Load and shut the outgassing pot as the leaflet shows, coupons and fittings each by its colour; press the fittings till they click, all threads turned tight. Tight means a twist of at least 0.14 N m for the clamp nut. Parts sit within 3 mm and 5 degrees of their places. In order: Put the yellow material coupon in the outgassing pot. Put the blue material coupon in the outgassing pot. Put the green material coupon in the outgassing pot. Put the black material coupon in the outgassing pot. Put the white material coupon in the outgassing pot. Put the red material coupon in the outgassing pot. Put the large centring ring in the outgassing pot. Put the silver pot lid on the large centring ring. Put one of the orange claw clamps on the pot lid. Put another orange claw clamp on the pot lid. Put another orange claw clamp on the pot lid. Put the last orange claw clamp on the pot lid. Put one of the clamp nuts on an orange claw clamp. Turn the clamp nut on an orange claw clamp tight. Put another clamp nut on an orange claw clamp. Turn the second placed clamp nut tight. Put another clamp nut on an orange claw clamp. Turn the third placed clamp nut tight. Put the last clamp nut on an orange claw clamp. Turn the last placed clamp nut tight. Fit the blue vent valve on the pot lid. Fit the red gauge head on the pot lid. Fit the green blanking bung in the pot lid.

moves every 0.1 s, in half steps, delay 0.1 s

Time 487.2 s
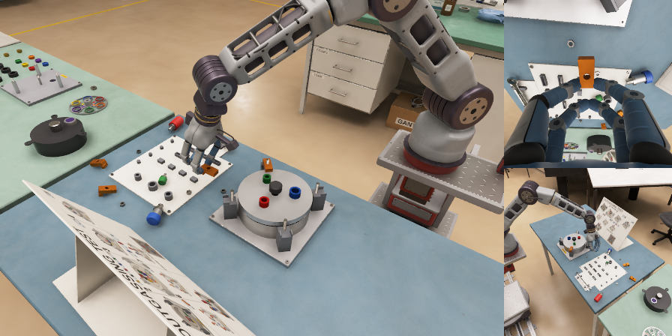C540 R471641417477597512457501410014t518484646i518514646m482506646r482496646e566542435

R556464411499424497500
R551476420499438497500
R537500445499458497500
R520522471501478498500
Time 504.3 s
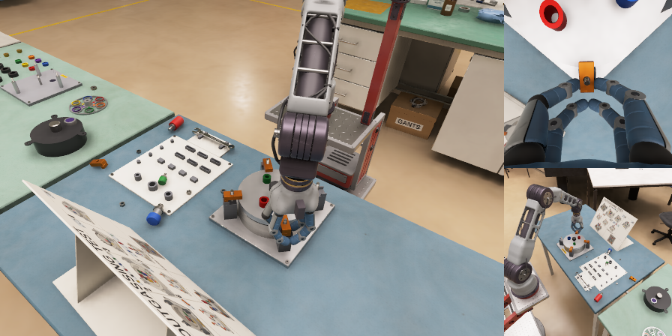C540 R523648369499600501599501515018t518482646i518516646m482507646r482492646e541538448

Rt500494500i500506500m500507500r500493500
Ri500506500m500510500r500490500
Rt500497501m500511501r500489501
Rt500500501i500501501
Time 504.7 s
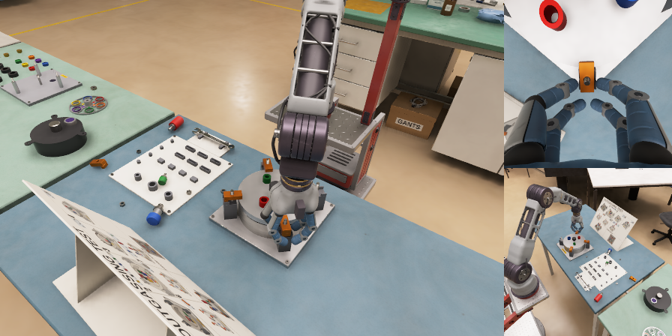C540 R523648369499600501599501515027t518477646i518521646m482513646r482487646e541538448

Rt500502500i500499501
hold
Rm500501500
Rt500501500
R500498500
R500482500
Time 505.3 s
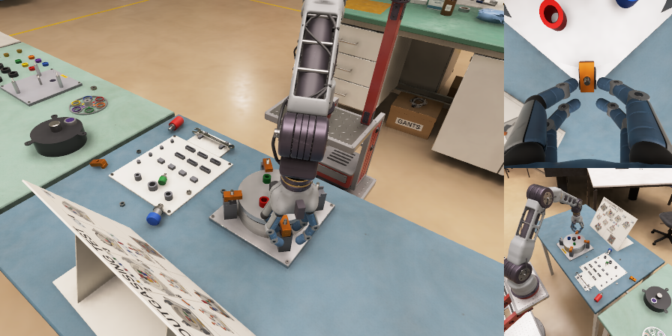C540 R523648369499600501599501515027t518478647i518521647m482520647r482480647e541538448

R498458499t500499500i500501500m500501500r500498500
R479440512502506501500t500498500i500502500m500502500r500497500
R455434530502516501500m500502500r500498500
R430454547504526501500
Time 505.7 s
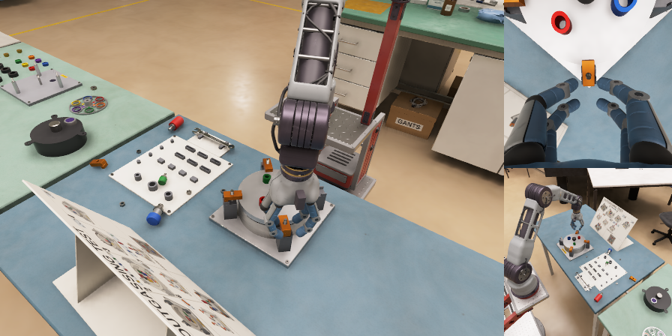C540 R522640369499600502599501513028t518478647i518522647m482521647r482478647e540535451

R412486558504532499500
R402508563506536500500
R402512565506540500500
R402516563507542498500
